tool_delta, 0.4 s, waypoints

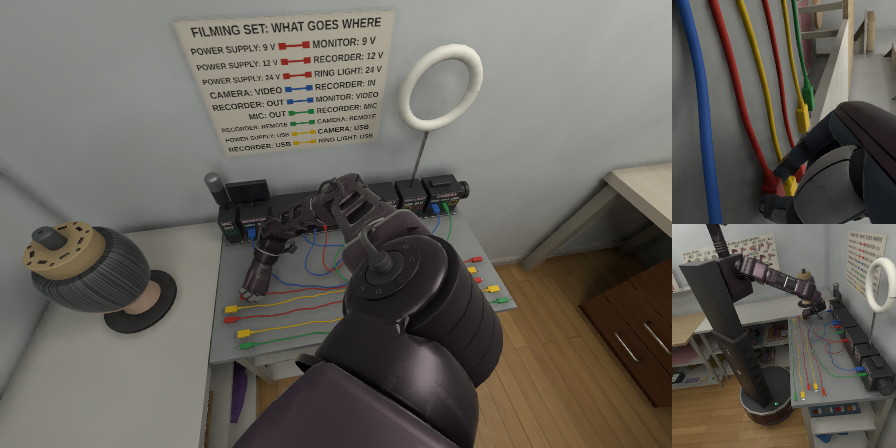R -236 686 288, -63 76 -14, 18 -3 -98, 2, tips 12 28 104, 13 49 105, 5 36 59, -8 34 52, -17 33 47. Base. Head -59 52. Camera 698, 0 79 61, 100 0 0

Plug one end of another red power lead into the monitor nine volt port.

R481501466512499515498t501504499i501496499m500500497r500501497l500501498
